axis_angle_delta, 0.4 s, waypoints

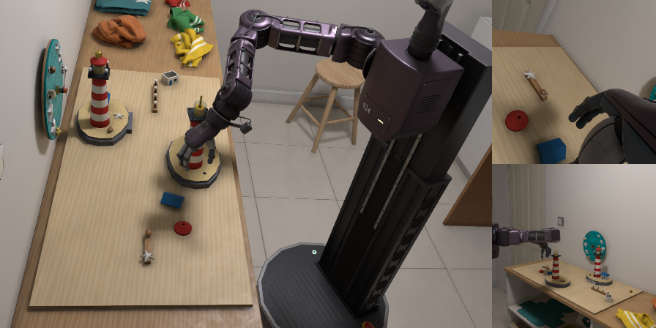R 570 -105 169, -1 8 -100, 100 2 -1, 56, tips 12 5 105, 20 73 105, 6 73 105, -8 34 55, -18 33 50. Base. Camera 1048 777 1032, -44 -63 -64, -88 45 17

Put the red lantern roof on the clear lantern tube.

position: 5.5 5.7 -11.1; rotation: -0.73 -0.09 -0.67 6.0; gripper: 5.6; thumb: 0.0 0.0 0.0; index: 0.0 0.0 0.0; middle: 0.0 0.0 0.0; ring: 0.0 0.0 0.0; little: 0.0 0.0 0.0
